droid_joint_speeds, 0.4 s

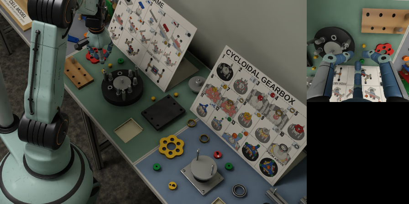R joints -36 15 115 -8 44 -20, 330 246 124, 0 -1 -100, 47 88 -1, 24, tips 0 -20 146, 17 10 147, -17 10 147. Torso joints 270. Base. Camera -164 -708 1265, 37 46 -81, 78 -62 0

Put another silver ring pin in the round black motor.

[-0.50, 0.30, -0.18, -0.08, -0.06, 0.56, 0.83, 0.000, 0.000, 0.000, 0.000, 0.000, 0.000, 0.000, 0.000, 0.000, 0.000, 0.000, 0.000, 0.000]
